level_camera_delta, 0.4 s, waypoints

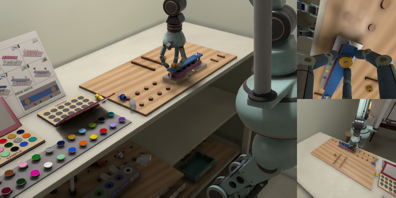R 97 693 1497, 0 100 0, -68 0 74, 40, tips 0 -28 146, 25 13 146, -24 16 147. Base. Camera 779, -1 50 87, 100 1 0

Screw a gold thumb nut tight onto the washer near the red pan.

R500500500500476500499t500500500i500501500m500498500 B500500500
